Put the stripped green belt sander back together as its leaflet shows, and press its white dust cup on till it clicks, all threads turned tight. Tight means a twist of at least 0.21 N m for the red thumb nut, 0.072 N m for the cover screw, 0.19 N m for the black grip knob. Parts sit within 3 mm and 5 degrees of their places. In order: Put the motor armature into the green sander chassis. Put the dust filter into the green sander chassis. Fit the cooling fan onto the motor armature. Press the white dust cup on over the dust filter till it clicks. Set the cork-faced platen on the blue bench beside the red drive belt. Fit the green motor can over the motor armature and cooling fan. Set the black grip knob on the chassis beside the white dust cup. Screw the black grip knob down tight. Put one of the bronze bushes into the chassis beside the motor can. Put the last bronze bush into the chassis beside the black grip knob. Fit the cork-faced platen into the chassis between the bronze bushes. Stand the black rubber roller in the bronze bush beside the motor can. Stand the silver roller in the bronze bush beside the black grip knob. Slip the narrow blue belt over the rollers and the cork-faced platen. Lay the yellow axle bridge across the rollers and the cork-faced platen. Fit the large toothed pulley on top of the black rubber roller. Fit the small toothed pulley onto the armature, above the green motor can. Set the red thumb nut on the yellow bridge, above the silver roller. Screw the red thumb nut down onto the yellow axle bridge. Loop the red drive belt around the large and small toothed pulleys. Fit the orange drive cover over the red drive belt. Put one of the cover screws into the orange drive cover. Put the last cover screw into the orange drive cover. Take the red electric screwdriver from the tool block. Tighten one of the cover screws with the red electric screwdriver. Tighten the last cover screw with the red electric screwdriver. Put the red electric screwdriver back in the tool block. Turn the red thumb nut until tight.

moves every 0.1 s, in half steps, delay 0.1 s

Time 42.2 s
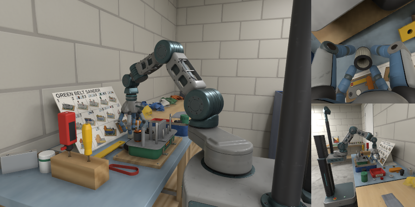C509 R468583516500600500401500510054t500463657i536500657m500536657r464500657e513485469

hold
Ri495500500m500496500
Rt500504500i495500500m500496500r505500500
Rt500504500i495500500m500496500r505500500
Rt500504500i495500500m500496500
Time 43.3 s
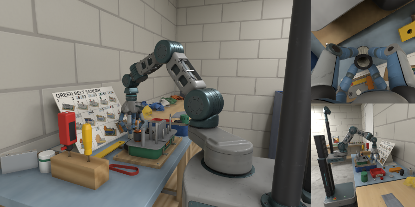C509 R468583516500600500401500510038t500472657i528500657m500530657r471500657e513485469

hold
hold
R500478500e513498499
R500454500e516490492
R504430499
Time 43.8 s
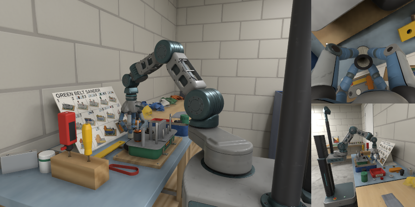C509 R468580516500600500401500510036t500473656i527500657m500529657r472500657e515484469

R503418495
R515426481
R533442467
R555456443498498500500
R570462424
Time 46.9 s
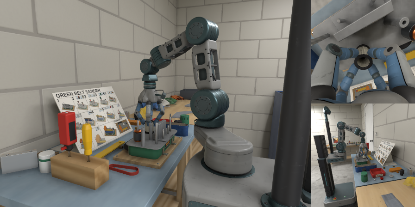C509 R493565489500600500400500509038t500472657i528500657m500530657r471500658e542469446

Ri482502492m499481492r519502492
Rt500505498i489501496m500488496r512501496
Rt500501499i498500499m500498499r502500499
Rt500498500i502500500m500502500r498500500
R500502500t500498500i502500500m500502500r498500500
hold
Rt500499500
R500492500
R500472500
R497454497500498500500t500497500i503500500m500502500r497500500
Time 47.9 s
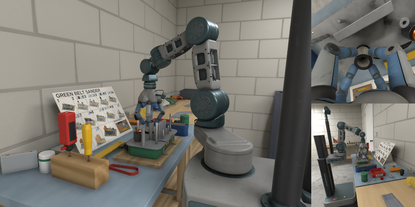C509 R493564489500600500400500509042t500470657i530500658m500531657r469500658e543469446

R490448491500494500500
R475458484500488500500t500497501i504500500m500502500r497500500
R454478470500480500500t500498501i503500500m500502500r498500500
R432496457500470498500t500498501
R418508447500462498500e455504508
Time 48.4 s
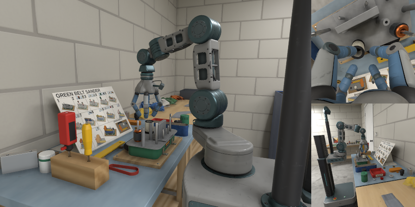C509 R486554485500600500400500497048t500467657i534500658m500534657r466500658e540469443

R409514441500458500500t500499500
R409516441500458502500
R407516441500458502500
R408516439500458500500
R408516439500458500500
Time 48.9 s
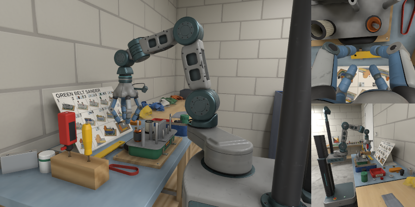C509 R460558468501600500410501457050t500466658i534500658m500534657r466500658e523471443

R407516441500458502500
R407516441500458502500
R409516441500458502500
R409518441500458502500
R413520444500458502500
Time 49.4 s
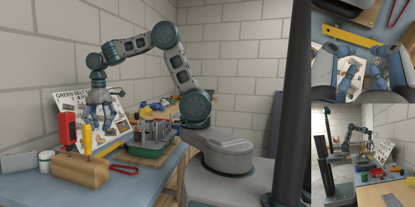C509 R437562453501600500430500428050t500466658i534500658m500534657r466500658e502476439

R420526448500464502500
R436532458501470502500
R454536470501478502500
R474532481500488502500
R486522490500494502500
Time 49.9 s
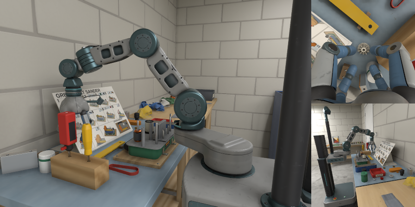C509 R420570442500600500453500412050t500466658i534500658m500534657r466500658e488483435

R495510497
hold
hold
hold
R500528502
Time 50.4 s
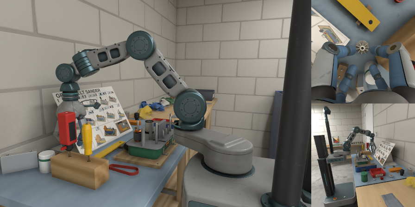C509 R419572442499600500454500411050t500466658i534500658m500534657r466500658e487484435

R497556503
R498570501
R500564502
R502550500500500500500
R502534500
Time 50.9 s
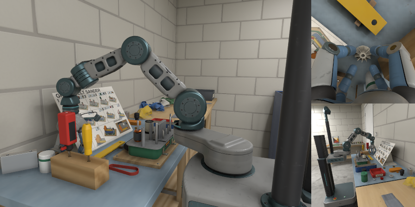C509 R419588442500600500454500411050t500466658i534500658m500534657r466500658e482489436

R500516500
R500504500
hold
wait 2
R500502500
R500506500
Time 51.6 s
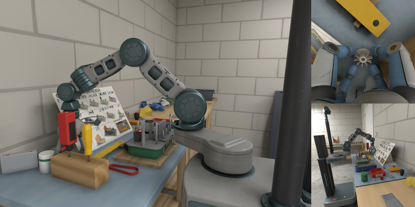C509 R419590442500600500454500411050t500466658i534500658m500534657r466500658e481489436

R500508500
R500508500
R500508500
R500508500
hold
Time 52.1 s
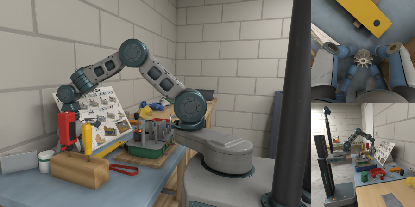C509 R419591442500600500454500411050t500466657i534500657m500534657r466500657e481490436

R500500500
Rr499500500
hold
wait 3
R499500498t500505500i495500500m500495500r505500500
hold
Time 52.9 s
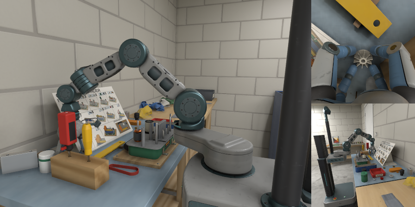C509 R418591442500600500454500411046t500468658i532500658m500533657r467500657e481490436

Rt500505500i495500500m500495500r505500500
Rt500501500i499500500m500499500r502500500
Rt500504499i494500498m500494498r506500498
Rt500508496i488500495m500488495r512500495
Rt500511495i483500493m500483493r516500493
Rt500510496r515500494
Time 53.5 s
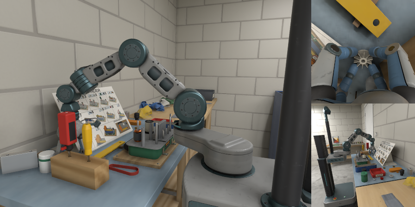C509 R418591442500600500454500411041t500471657i530500657m500530657r470500657e481490436

Ri485500494
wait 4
R501500502
hold
R502500500
hold
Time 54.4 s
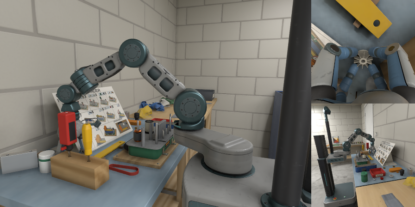C509 R419591442500600500454500411040t500471657i530500657m500530657r470500657e481490436

hold
R500480500
R500456500
R500430500
R504416501500502500500
R511420505500506500500
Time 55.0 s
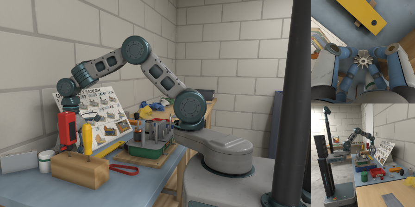C509 R419578442499600500454500411040t500471657i530500657m500530657r470500657e485485435

R525434508500512498500
R548448514500524498500
R570456519500536498500
R583460524500542500500
R587462523498544500500
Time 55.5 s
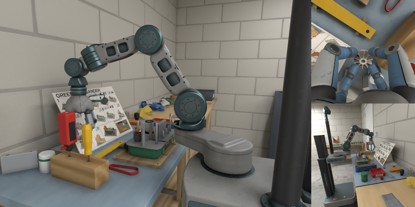C509 R433564446499600501434500425040t500471657i530500657m500530657r470500657e501476436

R589462523499546498500
R589462525500546498500
R589462525500546498500
R590462526499546498500
R591462524499546498500
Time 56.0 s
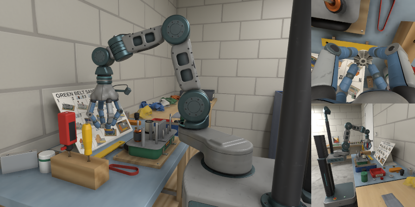C509 R454555452499600501411500455040t500471657i530500657m500530657r470500657e524469437

R589464523499544498500
R583468524500542498500
R575476522500538498500e570500498
R560490516499532498500
R546502513498524500500
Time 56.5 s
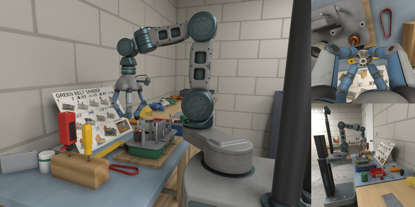C509 R476547457499600500400500491040t500471657i530500657m500530657r470500657e544468436

R529514509500516498500
R516518504500508498500
R506514501
hold
hold
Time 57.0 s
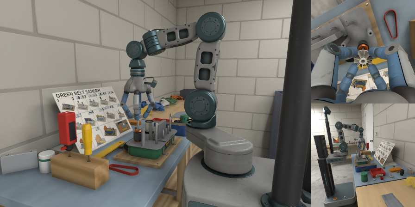C509 R481550459500600500400500501040t500471657i530500657m500530657r470500657e547468435

hold
R500502500
R500506500
R500510500
R500512500
R500510500
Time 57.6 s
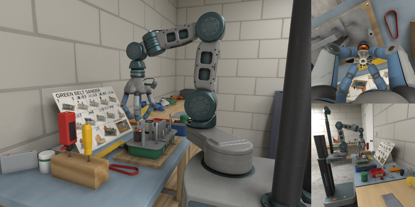C509 R481552459500600500400500501040t500471657i530500657m500530657r470500657e547468435

R500510500
R500508500
hold
hold
hold
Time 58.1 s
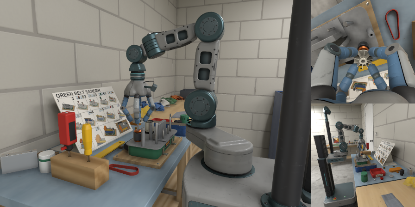C509 R481554459500600500400500501040t500471657i530500657m500530657r470500657e546468436

R500510500
R500522500
R500532500
R500534500
R500528500500500502500t500508497i485501493m501484493r514501494
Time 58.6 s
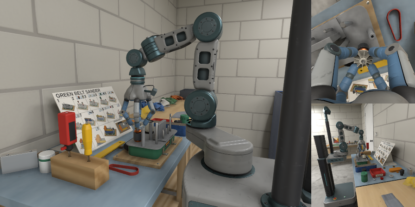C509 R481560459500600500400500501040t500471657i530500657m500530657r470500657e544468436

R500520500
Ri485501494m501484493r514501494
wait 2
R500500498t500504498i492501497m500492497r507501497
Rt500501500i500500499m500501500r500500501
Rt500498500i502500500m500502500r498500500
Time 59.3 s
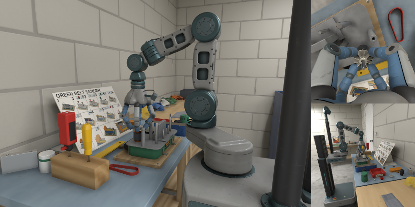C509 R481562459500600500400500501041t500470657i530500657m500530657r470500657e544468437

Rt500498500i502500500m500502500r498500500
Rt500498500
hold
R500488500
R498468501500502500500t500499500i501500500m500501500r499500500
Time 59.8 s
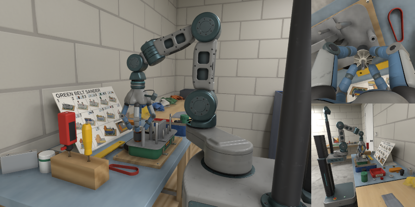C509 R481562459500600500400500501046t500468657i532500657m500533657r467500657e544468436

R489448502500504500500t500490500i510500500m500510500r490500500
R475438500500508498500
R451444500500516498500
R422458498500526500500
R401468495500534500500
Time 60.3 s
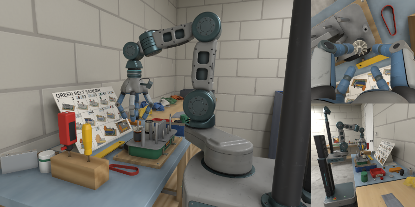C509 R474548459500600500401500510065t500458657i541500657m500542657r458500657e538468436

R390474488500538500500
R389478484500540500500
R390478478502540500500
R394478470502540500500
R396478463502540500500
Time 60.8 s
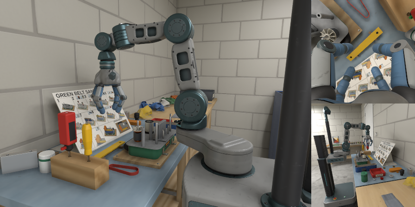C509 R446541455501600500410501544066t500458657i542500657m500542657r458500657e512471435

R397478457500542502500
R401478451500540502500
R406480447501540502500
R409484443502538500500
R417504441502536500500
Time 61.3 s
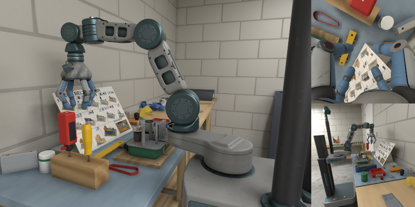C509 R420536443500600500433500574066t500458657i542500657m500543657r458500657e487478428

R426532441500532502500e435534470
R438562448501526502500e451544497
R453586458500522502500e465546510
R466594469500516502500e476536505
R479586476500510502500e485524501
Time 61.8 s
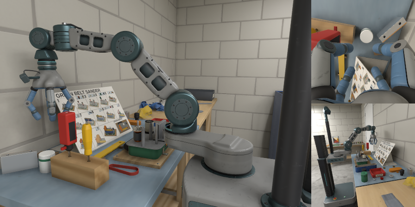C509 R402551429501600500455500589066t500458657i542500657m500543657r458500657e474489425

R489566485500506502500
R495546495
R499526498
R499512498
hold
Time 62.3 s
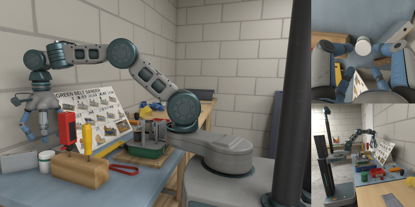C509 R401562427500600500457500590066t500458657i542500657m500543657r458500657e472491425

hold
hold
R500514500
R500532500
R500546498
